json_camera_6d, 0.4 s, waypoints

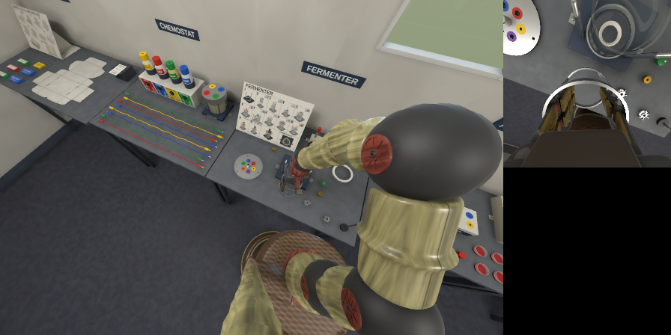R 189 96 863, 0 43 90, 100 -1 0, 55. Base. Camera 1721, 0 -44 -90
{"arm": {"position": [0.189, 0.096, 0.863], "rotation": [-0.006, -0.901, 0.434, 1.000, -0.006, 0.003], "gripper": 0.055}, "base": [0.000, 0.000, 0.000]}

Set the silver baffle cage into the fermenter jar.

{"arm": {"position": [0.212, 0.022, 0.811], "rotation": [0.148, -0.889, 0.434, 0.989, 0.133, -0.065], "gripper": 0.059}, "base": [0.000, 0.000, 0.000]}
